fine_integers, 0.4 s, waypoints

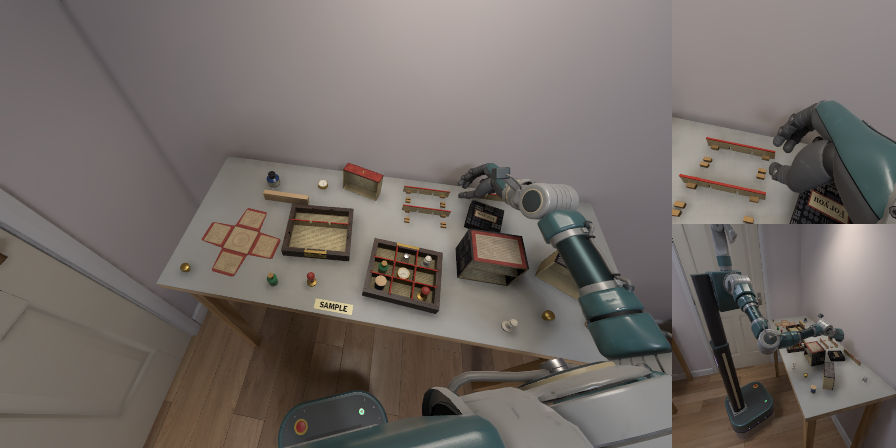R 542 -449 93, 37 38 -85, 86 -49 15, 19, tips 15 30 125, 24 64 126, 6 64 125, -10 40 66, -22 39 59. Base. Camera 122 -20 666, 55 -11 -83, -20 -98 0
54207,-44872,9310,-24702,-15010,-8016,1901,1460,3012,12487,2385,6407,12564,638,6419,12496,-969,4003,6564,-2153,3869,5929,0,0,0

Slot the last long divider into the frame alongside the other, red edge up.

53888,-59971,6068,-25236,-15216,-8494,1955,1459,3001,12489,2386,6455,12486,636,6491,12502,-976,4006,6527,-2122,3889,5878,-2,3,0
